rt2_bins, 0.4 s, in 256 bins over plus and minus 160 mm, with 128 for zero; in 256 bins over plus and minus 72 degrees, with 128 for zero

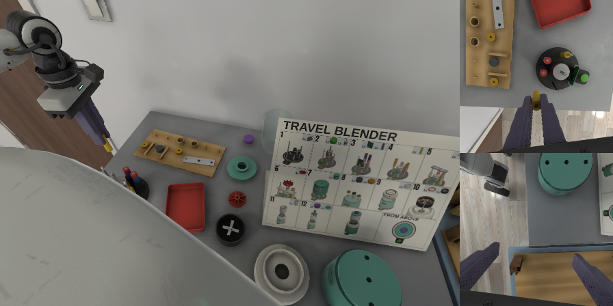R 371 -318 964, 0 0 -100, 98 18 0, 128. L 268 562 947, 2 1 -100, -85 -52 -2, 14. Base. Head 36 49. Camera 133 46 1359, 53 39 -75, 59 -81 0

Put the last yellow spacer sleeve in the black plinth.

0 128 128 128 128 128 128 0 97 117 122 128 128 128 255 128 128 128 128 128
